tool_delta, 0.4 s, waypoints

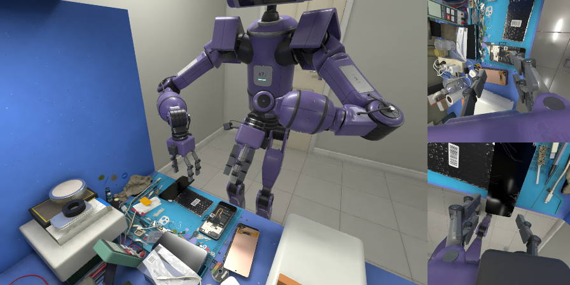R -128 513 703, 5 100 -5, -87 7 50, 88. L 69 390 519, -34 89 -32, 16 39 91, 60. Camera 563, 0 46 89, 100 0 0

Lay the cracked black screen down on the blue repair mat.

R456487453501525498500 L500501500
